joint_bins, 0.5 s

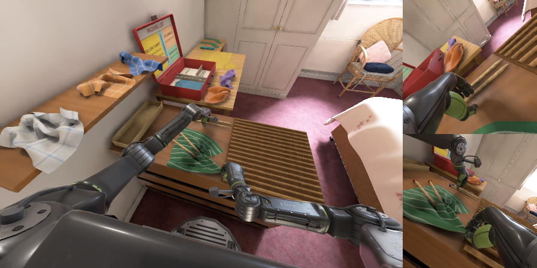R joints 41 36 -95 124 -19 -76 103, 373 -29 727, 29 28 -91, 95 2 31, 0, tips 15 45 122, 21 56 125, 4 56 124, -13 52 122, -28 54 109. L joints 46 13 -41 64 22 -53 20, 666 108 739, 14 -2 -99, -97 22 -14, 25, tips 15 -27 125, 21 -67 125, 4 -67 126, -13 -68 122, -27 -69 109. Torso joints 352. Base. Head 12 50. Camera 98 15 1316, 63 13 -77, 21 -98 0

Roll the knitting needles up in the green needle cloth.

128 128 128 128 128 128 128 0 128 128 128 128 128 128 128 128 128 128 128 128 128 128 128 113 174 129 179 200 96 63 71 128 129 128 128 127 128 128 128 128 128 127 128 128 128 128 128 128 128 128 128 128
